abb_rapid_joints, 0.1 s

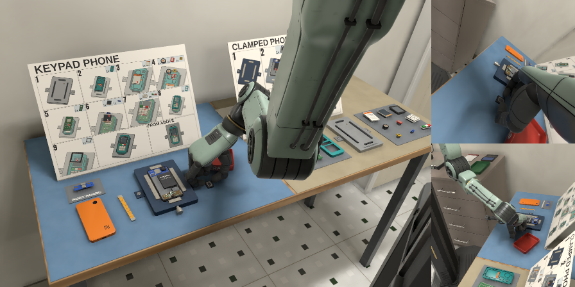R joints 56 11 69 34 -95 -116, 377 -251 2, 1 0 -100, 53 85 0, 8, tips 22 37 128, 24 76 130, 8 52 89, -13 48 80. Torso joints 790. Camera -8 363 682, 41 -68 -60, -83 -56 7
MoveAbsJ [56.0,10.6,68.7,33.7,-94.9,-115.8], vmax, fine, tool0;
g_MoveTo 7.7;
Set_thumb [21.8,37.1,128.4];
Set_index [23.5,75.9,130.5];
Set_middle [8.3,52.0,89.0];
Set_ring [-13.4,48.3,79.8];
Set_torso [789.6];

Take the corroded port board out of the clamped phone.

MoveAbsJ [55.8,9.6,73.5,33.9,-98.0,-113.5], vmax, fine, tool0;
g_MoveTo 6.5;
Set_thumb [21.7,37.2,128.4];
Set_index [23.5,73.9,130.5];
Set_middle [8.2,52.2,88.8];
Set_ring [-13.4,48.1,79.2];
